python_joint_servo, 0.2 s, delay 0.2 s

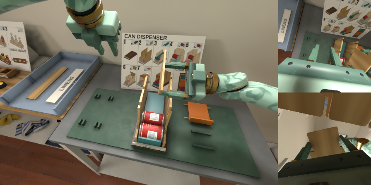R joints 86 44 -91 102 -10 40 41, 481 -3 250, -4 100 0, -91 -3 -41, 91. L joints 119 45 -83 117 125 -117 112, 493 182 321, 45 1 -89, 3 -100 0, 36. Torso joints 291. Base. Camera 163 16 507, 67 14 -73, 20 -98 0
right.servo_j([1.498, 0.771, -1.581, 1.774, -0.178, 0.705, 0.719])
right.gripper.move(0.091)
left.servo_j([2.081, 0.791, -1.444, 2.050, 2.190, -2.037, 1.958])
left.gripper.move(0.036)
torso.move(0.291)
base.move(0.000, 0.000, 0.000)

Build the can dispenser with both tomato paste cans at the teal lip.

right.servo_j([1.509, 0.764, -1.673, 1.764, -0.061, 0.712, 0.941])
right.gripper.move(0.081)
left.servo_j([2.152, 0.404, -1.537, 1.679, 2.509, -2.062, 2.020])
